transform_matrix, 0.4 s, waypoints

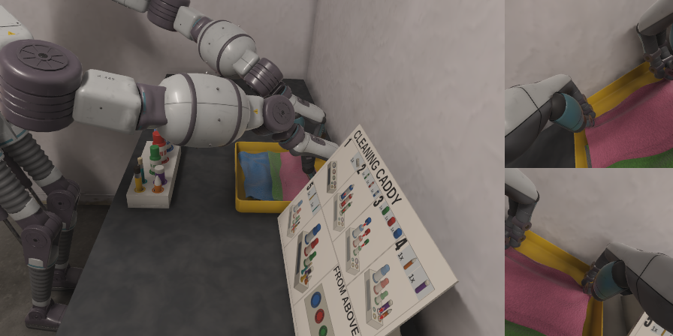R 927 -313 55, 17 1 -99, 99 -1 17, 0, tips 21 50 153, 32 63 155, 5 62 153. L 926 -117 55, 16 0 -99, -99 1 -16, 0, tips 20 -49 154, 30 -63 155, 6 -61 154. Base. Camera 686 -1106 611, 6 84 -54, 100 -4 6
right matrix: 0.013 0.986 0.166 0.927 1.000 -0.015 0.007 -0.313 0.009 0.166 -0.986 0.055; gripper: 0.000; thumb: 0.021 0.050 0.153; index: 0.032 0.063 0.155; middle: 0.005 0.062 0.153
left matrix: -0.007 -0.986 0.164 0.926 -1.000 0.007 0.002 -0.117 -0.003 -0.164 -0.986 0.055; gripper: 0.000; thumb: 0.020 -0.049 0.154; index: 0.030 -0.063 0.155; middle: 0.006 -0.061 0.154
base: 0.000 0.000 0.000

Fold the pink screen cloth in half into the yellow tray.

right matrix: 0.014 0.988 0.156 0.927 1.000 -0.017 0.013 -0.314 0.015 0.156 -0.988 0.052; thumb: 0.022 0.047 0.151; index: 0.030 0.072 0.154; middle: 0.006 0.072 0.153
left matrix: -0.007 -0.986 0.165 0.927 -1.000 0.007 0.002 -0.117 -0.003 -0.165 -0.986 0.052; thumb: 0.022 -0.048 0.151; index: 0.029 -0.071 0.155; middle: 0.006 -0.073 0.154
base: 0.000 0.001 0.000
